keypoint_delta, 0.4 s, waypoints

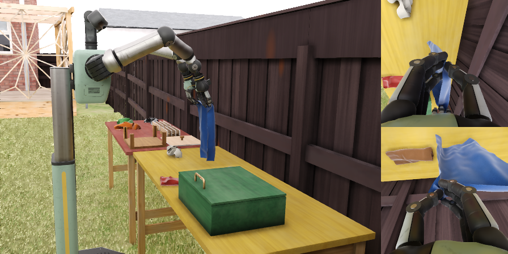R 108 238 2081, 36 92 12, -33 0 94, 0, tips 0 -11 144, 23 -2 145, 0 7 148, -23 -2 145. L 41 241 2258, 35 93 13, 87 -37 32, 0, tips 0 7 146, 23 -3 146, 0 -10 149, -23 1 146. Base. Camera 634, 0 18 98, 100 -1 0

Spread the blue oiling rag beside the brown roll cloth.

R500500500499500504502500495t500506497i500500500m500492497r500500500 L500500500504498502496502499t500489495i500502499m500511496r500502499 B500500500
